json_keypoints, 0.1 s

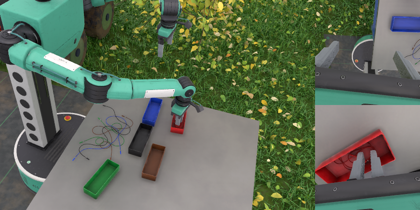R 752 -34 37, 0 0 -100, -13 -99 0, 13. L 578 168 261, 0 0 -100, 0 -100 0, 110. Camera 979 -1070 1137, -22 69 -69, 92 39 8
{"right": {"points": [751.8, -33.5, 156.6, 754.0, -17.5, 36.5, 749.8, -50.3, 36.6]}, "left": {"points": [578.3, 167.6, 381.2, 578.0, 102.6, 261.2, 577.9, 232.6, 261.2]}}

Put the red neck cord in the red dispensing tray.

{"right": {"points": [751.8, -34.4, 163.9, 754.3, -18.4, 43.8, 750.0, -51.2, 43.9]}, "left": {"points": [578.2, 167.6, 381.2, 578.0, 102.7, 261.2, 577.9, 232.7, 261.3]}}
